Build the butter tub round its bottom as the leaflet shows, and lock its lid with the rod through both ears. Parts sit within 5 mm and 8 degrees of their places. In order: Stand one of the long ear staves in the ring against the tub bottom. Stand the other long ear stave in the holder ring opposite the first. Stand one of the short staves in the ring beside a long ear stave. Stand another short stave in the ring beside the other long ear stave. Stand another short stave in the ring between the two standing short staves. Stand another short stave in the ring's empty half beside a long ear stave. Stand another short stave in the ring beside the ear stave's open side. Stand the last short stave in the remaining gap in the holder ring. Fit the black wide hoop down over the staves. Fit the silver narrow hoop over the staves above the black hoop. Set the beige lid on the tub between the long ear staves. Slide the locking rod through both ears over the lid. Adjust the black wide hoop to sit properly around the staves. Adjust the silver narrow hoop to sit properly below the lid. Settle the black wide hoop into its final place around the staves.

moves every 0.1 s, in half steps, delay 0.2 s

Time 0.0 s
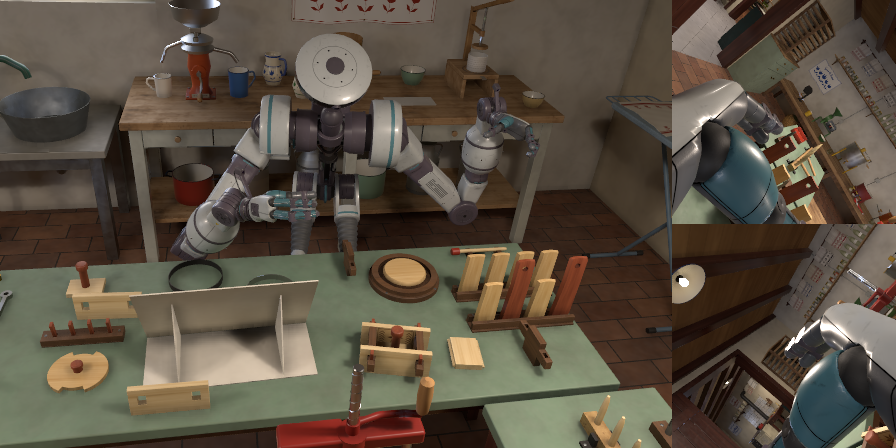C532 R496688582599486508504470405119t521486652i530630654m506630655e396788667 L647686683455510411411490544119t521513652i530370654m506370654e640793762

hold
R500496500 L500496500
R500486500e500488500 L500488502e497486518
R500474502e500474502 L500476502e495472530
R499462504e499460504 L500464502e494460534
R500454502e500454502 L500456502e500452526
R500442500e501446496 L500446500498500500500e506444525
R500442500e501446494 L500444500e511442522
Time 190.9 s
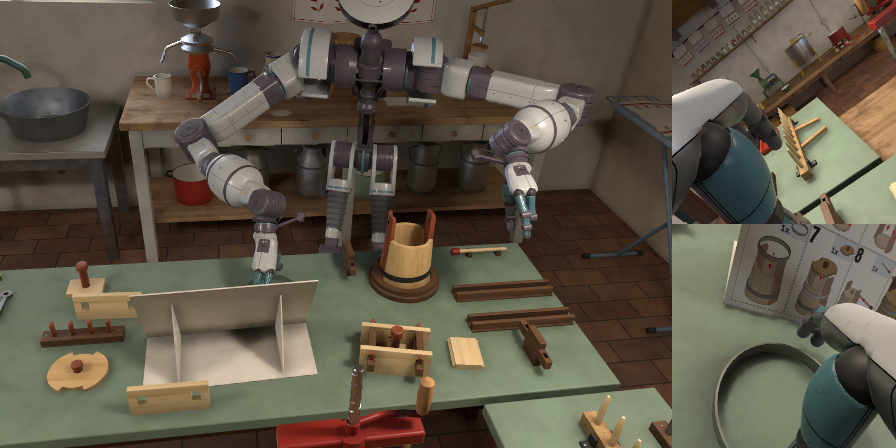C532 R470771591511599499483500401119t521461634i530654635m506656635e396711709 L629697572509591461494540591055t522494653i521391655m509446593e700661705

Rt500510508i500491508m500490509
Rt500511508i500489509m500489509
Ri500489508m500489508
Rt500503503i500489508m500488508
Rt501492496i500495504m500494504
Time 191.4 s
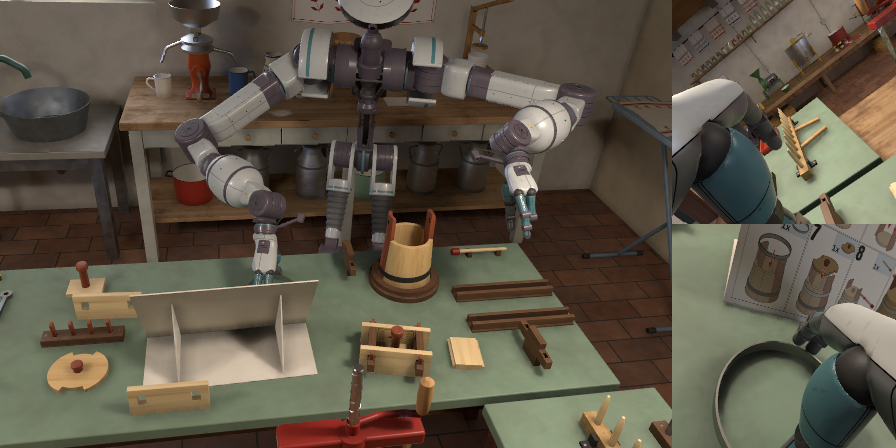C532 R470771591511599498483500401119t521471643i530645644m506645646e396711709 L629697572509591460494540591055t522494653i521391655m509446593e700661705

Rt500489492i500502499m500493504
Rt500496497i500496501m500497500
Rt500508503i500492503m500494501
Rt500515508i500487505m500492501
Rt500512506i500489504
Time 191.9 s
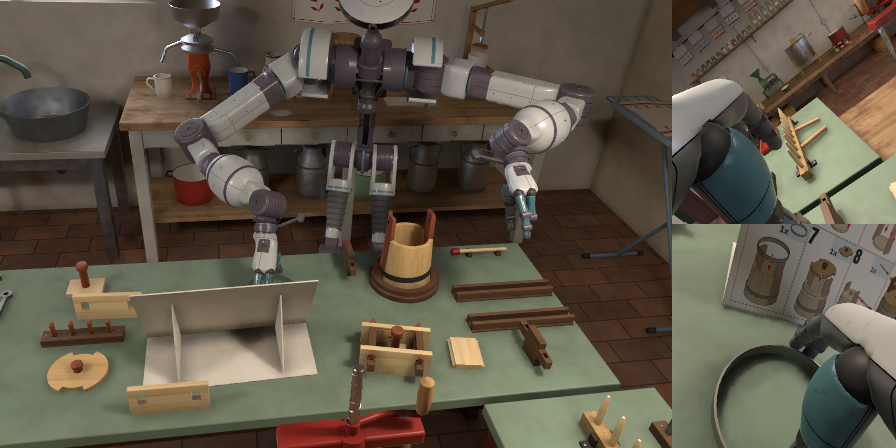C532 R470771591510599497483499401119t522468641i530638648m506640650e396711709 L629697572509591460494540591055t522494653i521391655m509446593e700661705

Rt500512505i500488504m500490503
Rt500512504
Rt500512504i499487505m500491503
Ri499485505
hold
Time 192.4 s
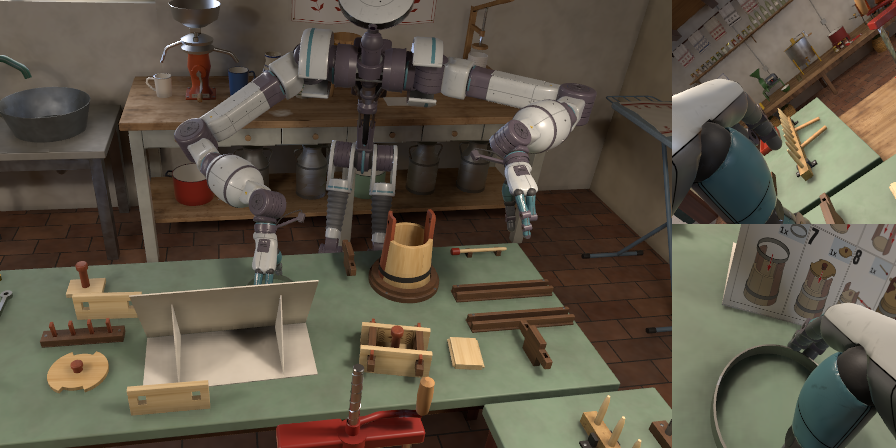C532 R470770591510599497483499401119t522474645i530637649m506637651e396711709 L629697572509591460494540591055t522494653i521391655m509446593e700661705

hold
R500484500e495484492
R504458502
R523436506t498509502i499484505
R544430516
R562424520
R568418522e515482464
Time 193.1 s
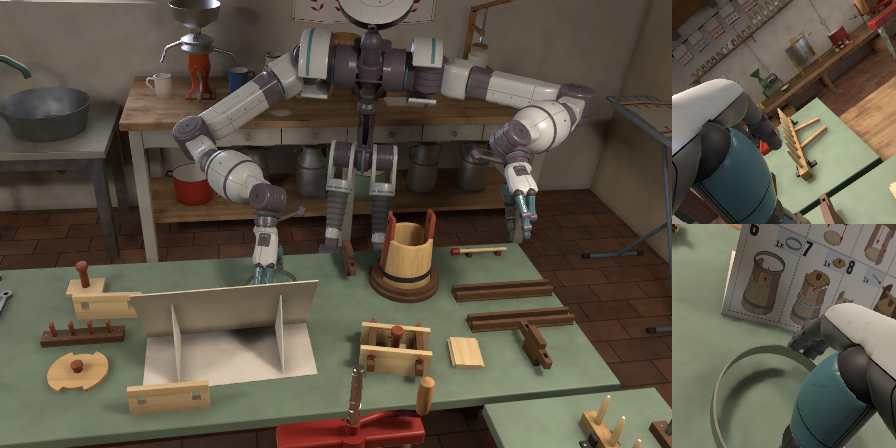C532 R473762592511599498483500401119t523474645i530637650m506637651e395707707 L629697572509591460494540591055t522494653i521391655m509446593e700661705

R572416521e518480460
R570414522502498500500e522480458
R570414520502492500500t497508502e522478458
R568414520502484500500e520474458
R570414518502474500500e520470458
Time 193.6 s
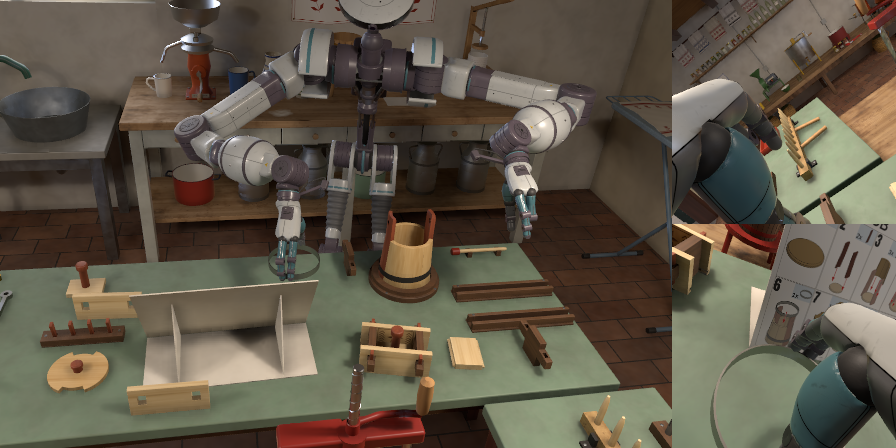C532 R489742597511599498484500401119t523474645i530637650m506637651e400703698 L629697572509591460494540591055t522494653i521391655m509446593e700661705

R572414517504470500500e522468458
R574416515504468500500e526468455
R578422517502470500500e532470453
R582428518502476500500e539474448
R588432518502482500500e549476443
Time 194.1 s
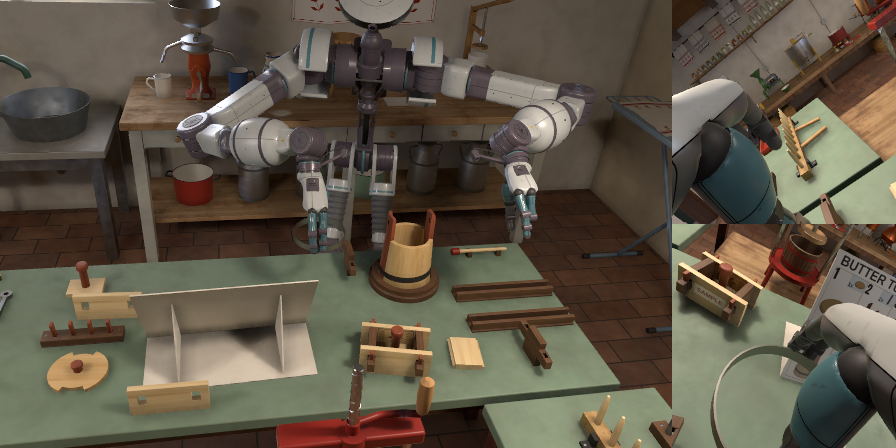C532 R507721602510599502507502400119t522474645i530637650m506636651e406695687 L629697572509591460494540591055t522494653i521391655m509446593e700661705

R592440518e559478440
R598450519e567482440
R602460521e575486439
R604470520t497508502i499483505m501492502e579490442
R606484520e583494446
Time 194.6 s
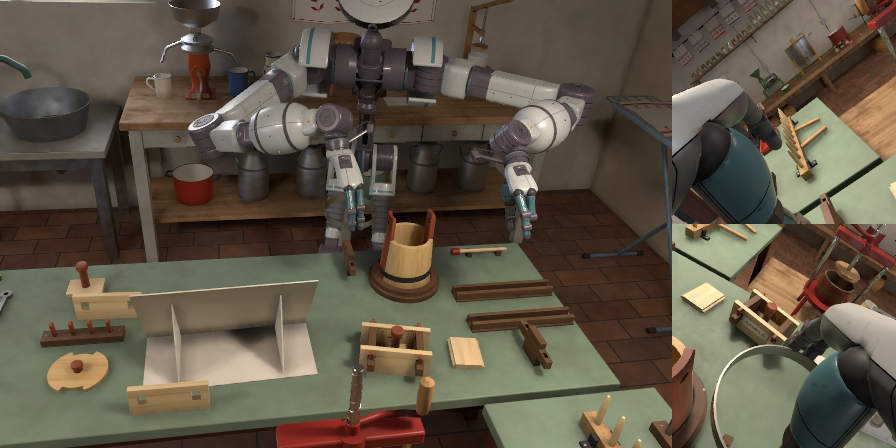C532 R530706607510599504517502401119t522474645i530637650m506636651e421690672 L629697572509591461494540591055t522494653i521391655m509446593e700661705

R608492518e586494450
R610508520e586504456
R606516518e585508464
R592522518e576512473
R572520513498500498500e558512480
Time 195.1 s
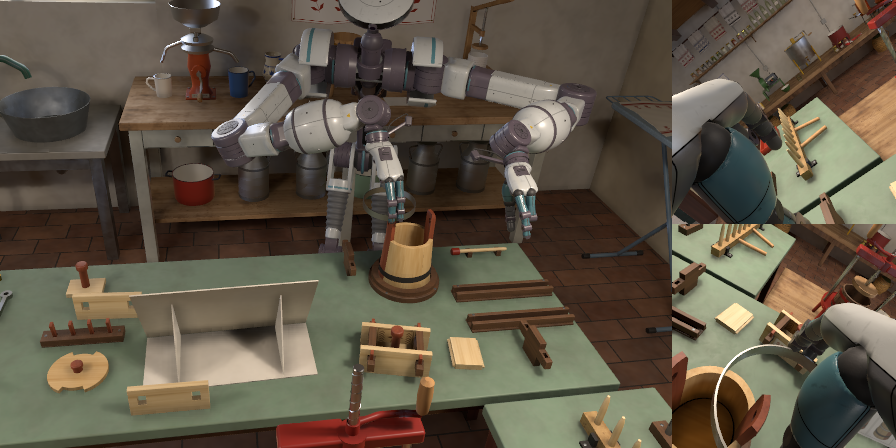C532 R554703612510599505517503401119t521474645i530637650m506636652e438689662 L629697572509591461494540591055t522494653i521391655m509446593e700661705

R541514508e533510491
hold
R500498500
hold
hold
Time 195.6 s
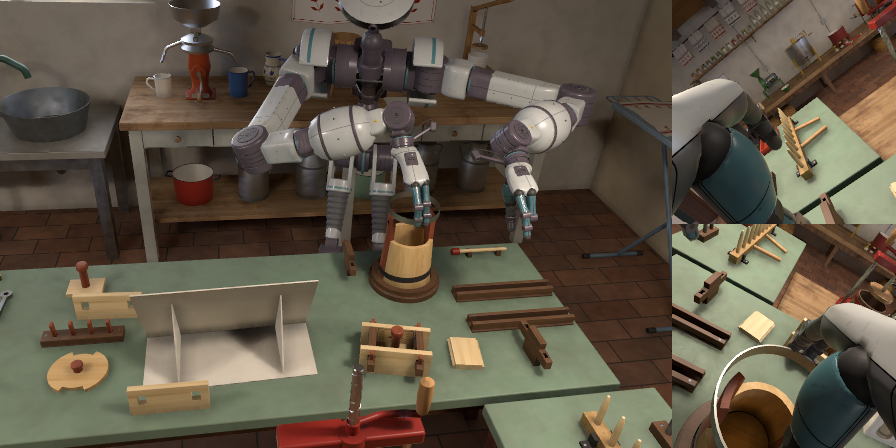C532 R569707614510599504517502401119t521474645i530637650m506636652e451691657 L629696572509591460494540591055t522494653i521391655m509446593e700661705

hold
R500506500496500502500 L502500500
R498516498490498503500t499507502
R498528500
R498538500496500500500
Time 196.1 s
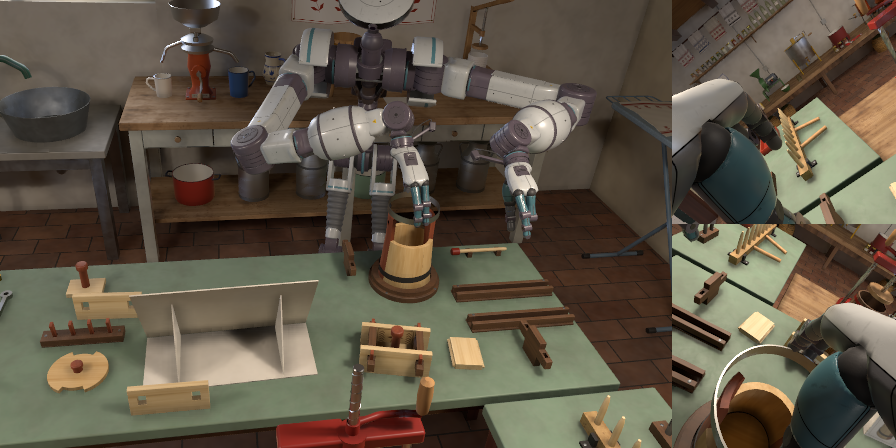C532 R569708614510599503517501401119t521474645i530637650m506636652e451692658 L629697572509591461494540591055t522494653i521391655m509446593e700661705

R500548500
R500558500e493526511
R500564500
R500562500
R500556500
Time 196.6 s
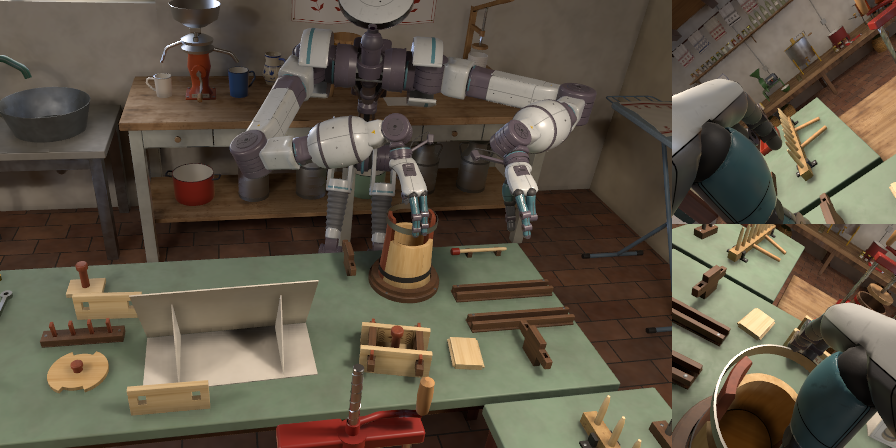C532 R569720614509600499517498402119t522474645i530637650m506636652e449699661 L629697572509591461494540591055t522494653i521391655m509446593e700661705

R500546500
R500528500
hold
Ri499482506
R500500502
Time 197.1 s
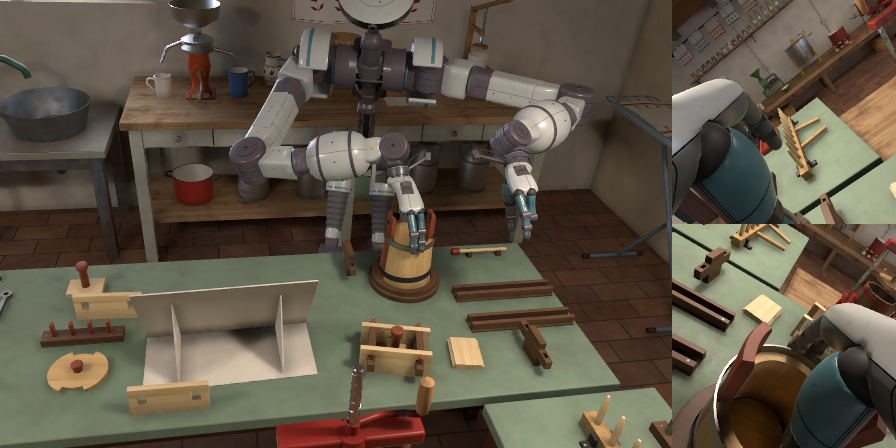C532 R569731614509600499517498402119t522474645i530637650m506636652e448704663 L629697572509591461494540591055t522494653i521391655m509446593e700661705

hold
hold
R500510502500500498500
R500522502500500496500e491512509
R500528502500500496500e491514511
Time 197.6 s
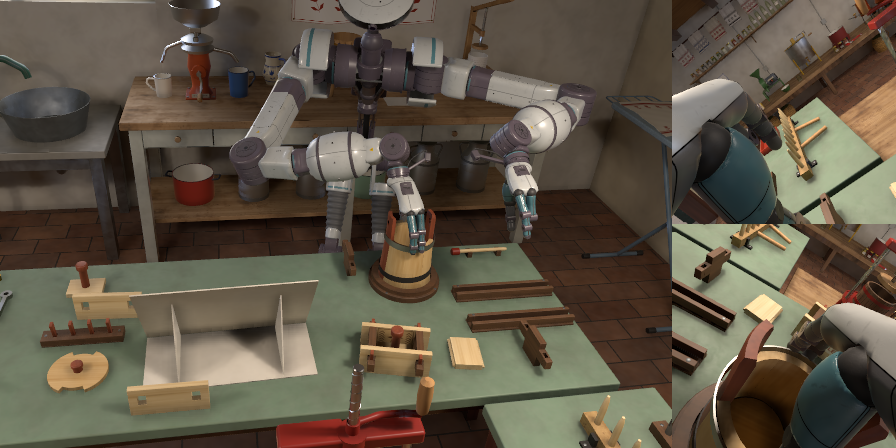C532 R569731614509600499517497402119t522474645i530637650m506636652e448705663 L629697572509591460494540591055t522494653i521391655m509446593e700661705

R498520500e493508507
R500516500
R500514500
hold
hold
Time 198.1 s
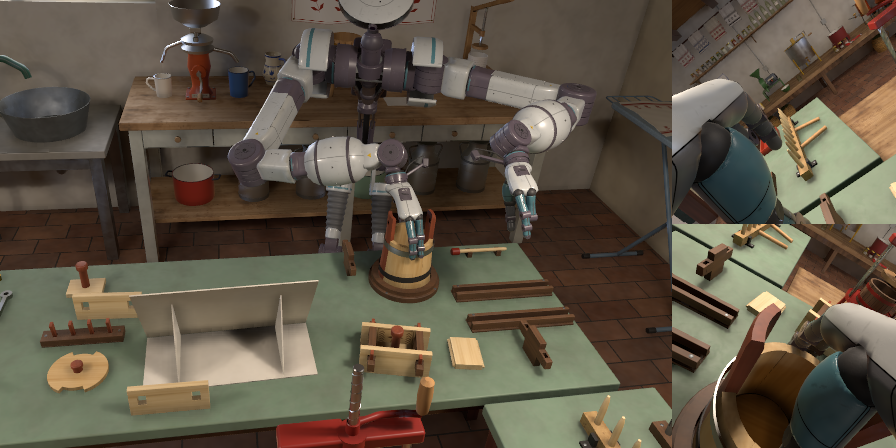C532 R569736614511599499517497402119t522474645i531637650m506636652e447707665 L629697572509591461494540591055t522494653i521391655m509446593e700661705

hold
R498508502502500496500
R496510502503500492500
R496510502
R498506502502500496500
hold
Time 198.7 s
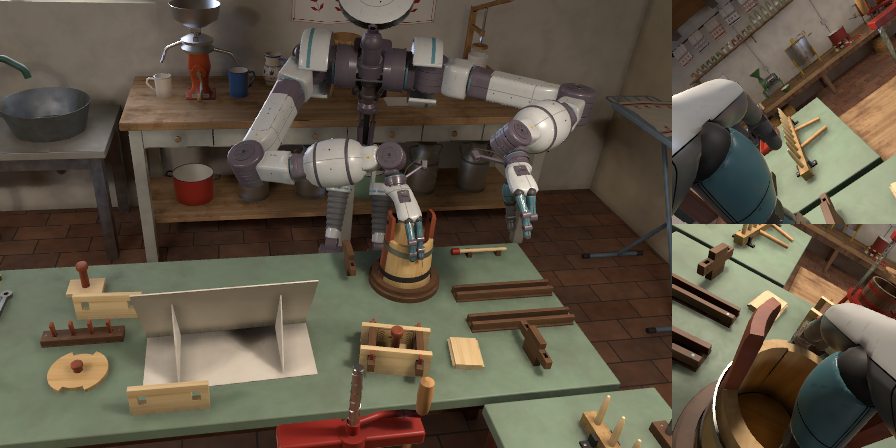C532 R569738614515599499517497402119t522474645i531637650m506636652e445709667 L629697572509591460494540591055t522494653i521391655m509446593e700661705

Rt499506502i497482505
hold
R500500500500500500500
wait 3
R500500500
hold
hold
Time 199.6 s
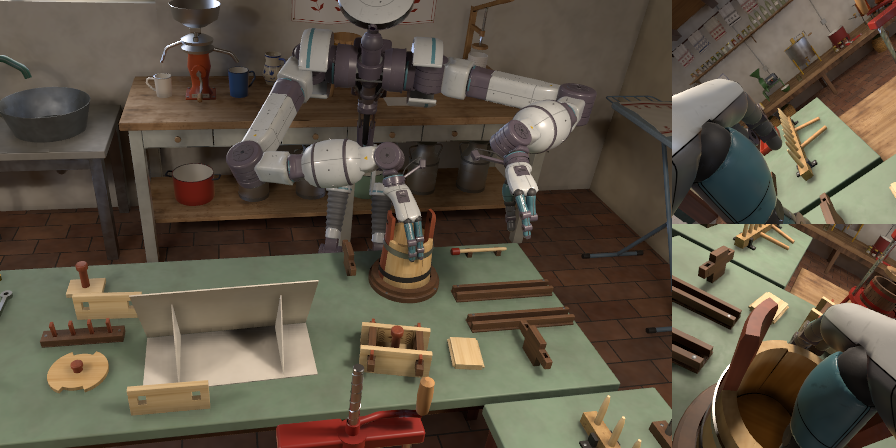C532 R569737614515599499517497402119t522473645i531636651m506636652e445709667 L629697572509591460494540591055t522494653i521391655m509446593e700661705

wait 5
R500500500500500500500t498506503i498487504m502494501
Rt498502501i499495502m501498501
Rt500501500i500501500m500501500
Rt500500499
Ri500500499m500501499
Rt500498499i500499500m500501499
Rt500497498i500502498m500502497
Rt498494496i499507494m500508493
Rt496491493i499512490m500511491
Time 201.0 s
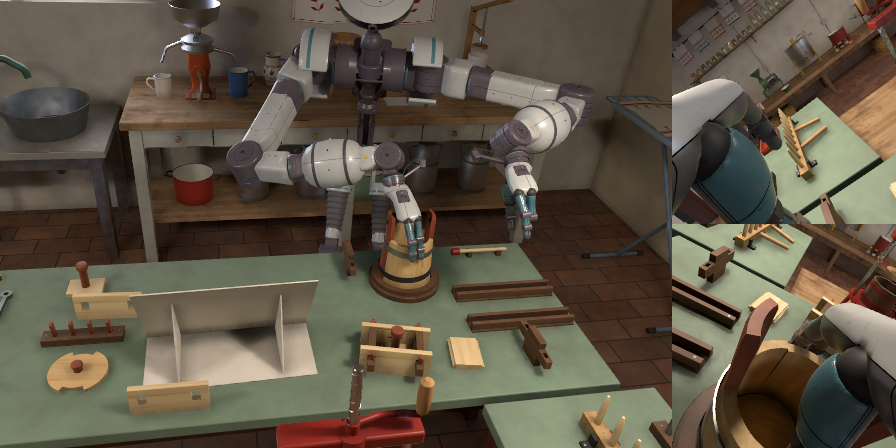C532 R569737614515599499517497402119t522471643i531638649m506638651e445709667 L629697572509591460494540591055t522494653i521391655m509446593e700661705

Rt497491488i499512490m500512491
Rt499491487i500511491m500511491
Rt501496491
hold
Rt504498495
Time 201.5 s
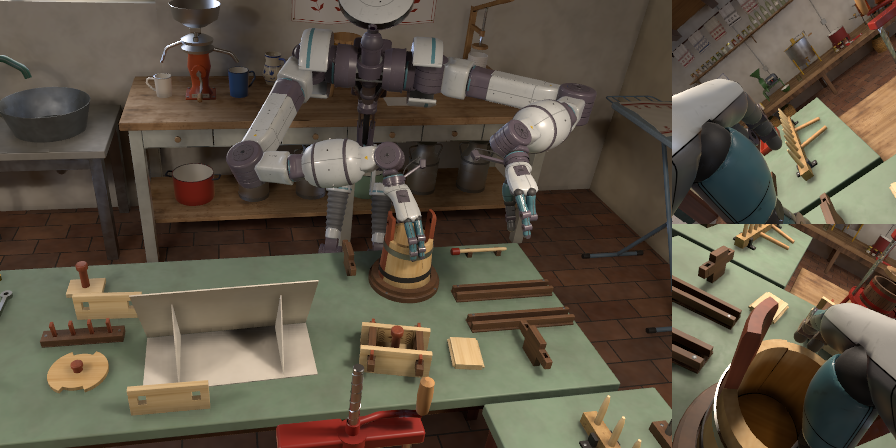C532 R569737615515599499517497402119t518459631i530653637m506653639e445709667 L629697573509591460494540591055t522494653i521391655m509446593e700661705

R500500498t505497495
R500484498t506497495
R498462500t506496494
R500440500t506496494
R500432502t503497498e504464482
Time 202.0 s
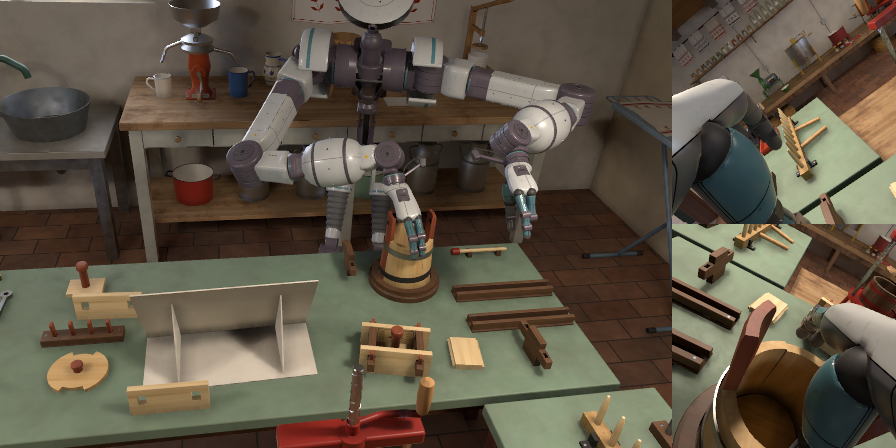C532 R569735614515599499517497402119t519460633i530655636m506655636e445709666 L629697572509591460494540591055t522494653i521391655m509446593e700661705

R500428500t502499500e506460479
R500428500t501500501e506460481
R498430500502500500500t500502502e506464483
R490434499e499464488
R456456498e466476505
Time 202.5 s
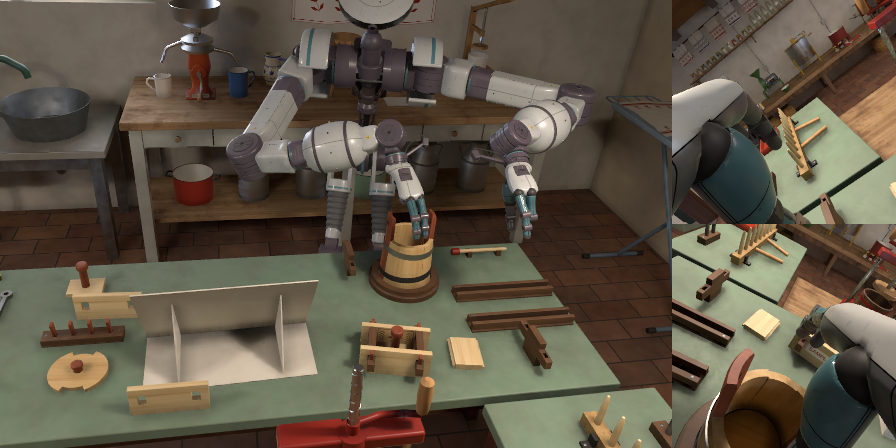C532 R569716615516599499517497402119t522460633i530655636m506655636e447699661 L629696572509591460494540591055t522494653i521391655m509446593e700661705

R417476496e428488527
R389494496e404498543
R381496497e398498552
R383494499e401494555
R385492497e405490561
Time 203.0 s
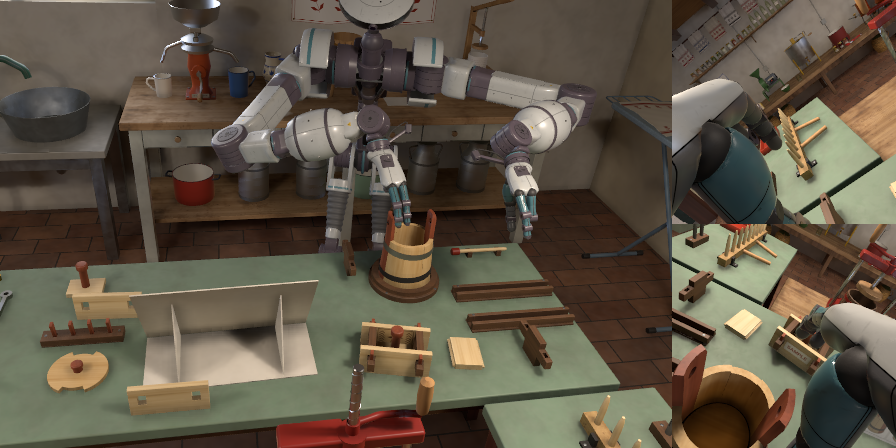C532 R549710614516599499517497402119t522461634i530655636m506655636e430695668 L629697572509591460494540591055t522494653i521391655m509446593e700661705

R387494497e408488565
R385494497e412486568
R383496499e414486570
R383492497e418484572
R385492497e425482575
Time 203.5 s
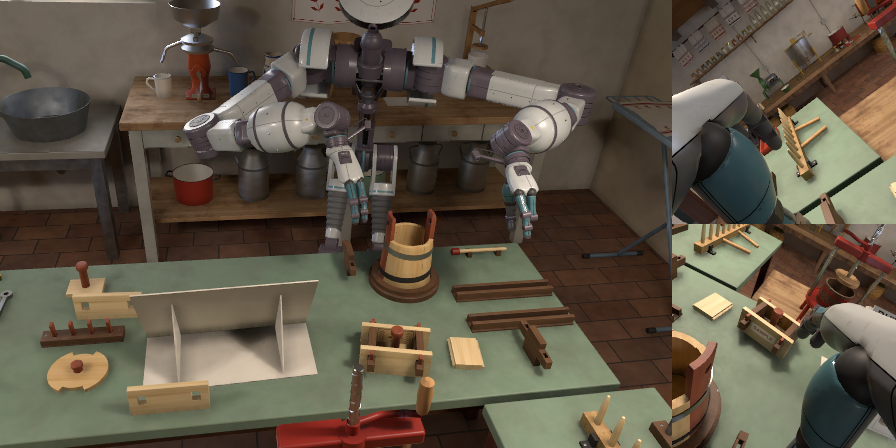C532 R524709614516599499518497402119t522461634i530655636m506655636e411693681 L629697572509591460494540591055t522494653i521391655m509446593e700661705

R385492497e429480577
R385492497e433476579
R385496497e439476578
R385492497500498502500
R383494497502496504500
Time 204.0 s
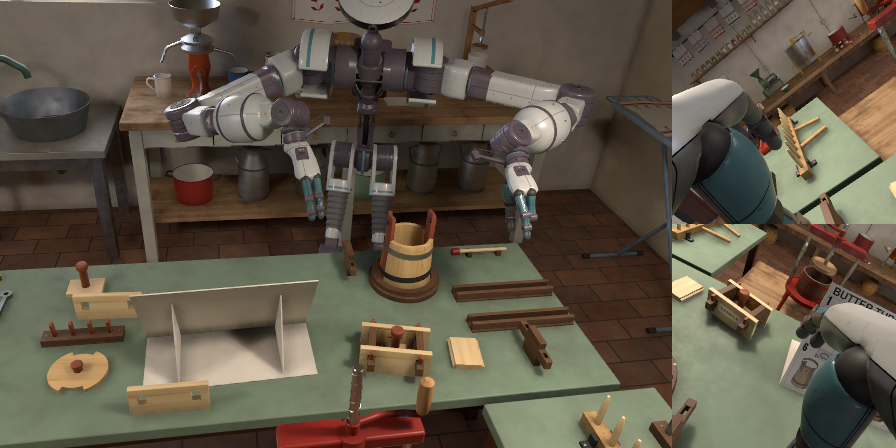C532 R495707613516599500518497402119t522461634i530655636m506655636e392689700 L629697572509591461494540591055t522494653i521391655m509446593e700661705

R385494497503490508500
R387492496501484512500
R389492496499480516500
R389492496499478516500
R389492498499478516500e476472546
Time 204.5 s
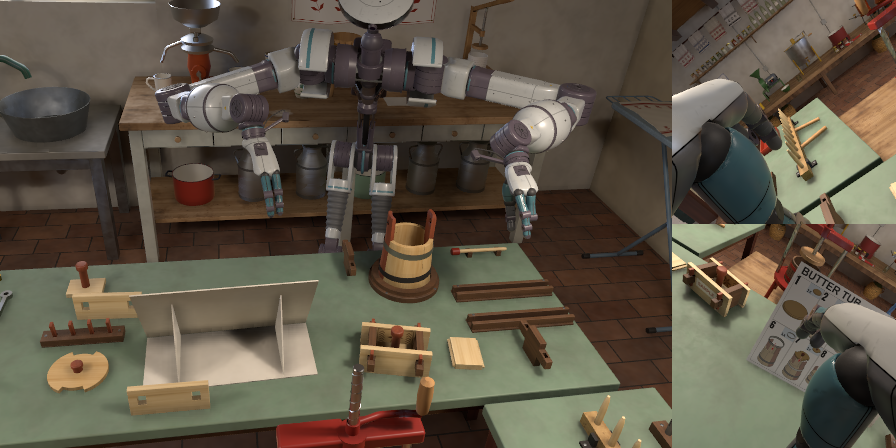C532 R463705612508600501528499404119t522461634i530655636m506655636e379681720 L629697572509591460494540591055t522494653i521391655m509446593e700661705

R387492498499478516500e478470544
R387492498499478516500
R387492498499478516500
R387494498498478516500
R387494498496478516500
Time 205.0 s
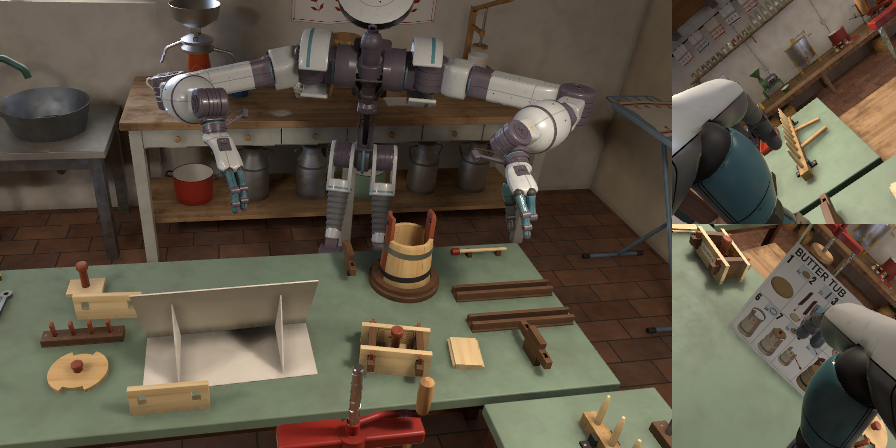C532 R437703611495600500545502411119t522461634i530655636m506655636e374676729 L629697572509591460494540591055t522494653i521391655m509446593e700661705

R389494498496478516500
R387492498496478516500
R387492498496478516500e492482523
R388494500494478517500
R388492500493478515500
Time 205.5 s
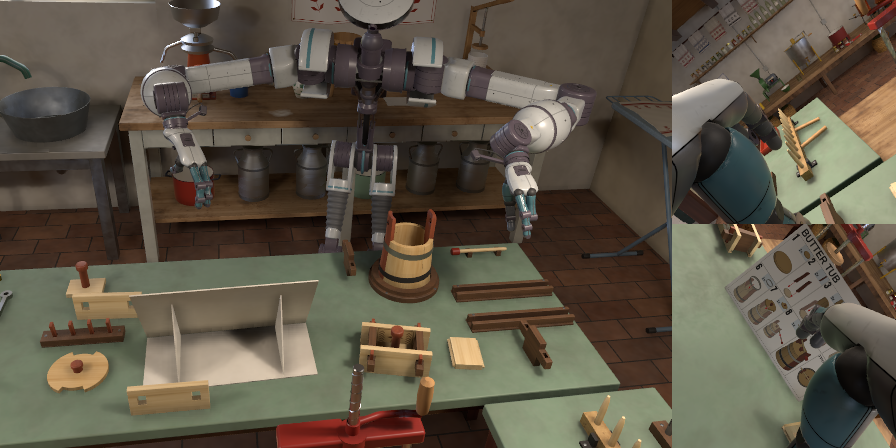C532 R408701610482598494561506421119t522461634i530655636m506655636e371673737 L629697572509591460494540591055t522494653i521391655m509446593e700661705

R388494500493478515500
R387494498493482513500
R387494498495486511500
R387494498497492508500
R385492499498496504500e503496486
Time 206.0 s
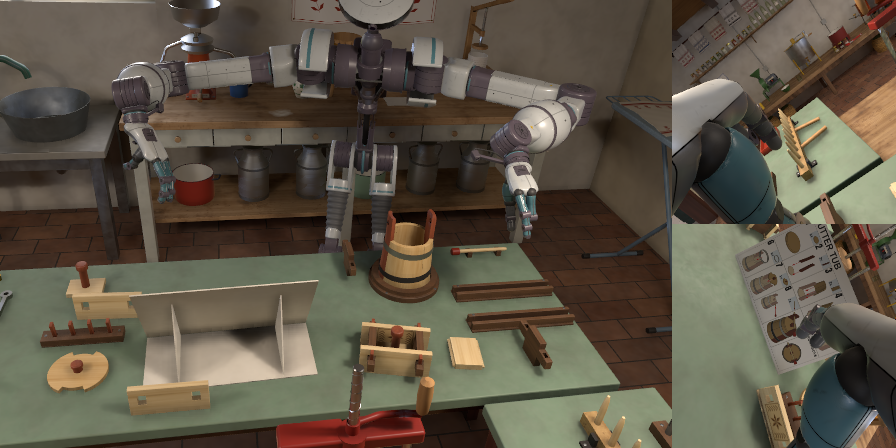C532 R380699609473595483573509433119t522461634i530655636m506655636e370670742 L629697572509591460494540591055t522494653i521391655m509446593e700661705

R385492499e504496480
R385492499e505494469
R387496496e508496461
R387492496
R387490496
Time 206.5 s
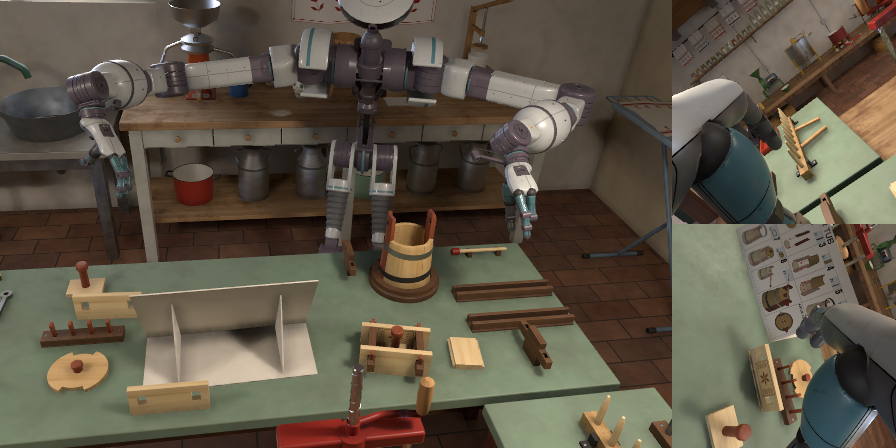C532 R348697609472594481575509435119t522461634i530655636m506655636e371669736 L629697572509591461494540591055t522494653i521391655m509446593e700661705

R387492496
R399494495
R417494498502502504500
R452496498
hold
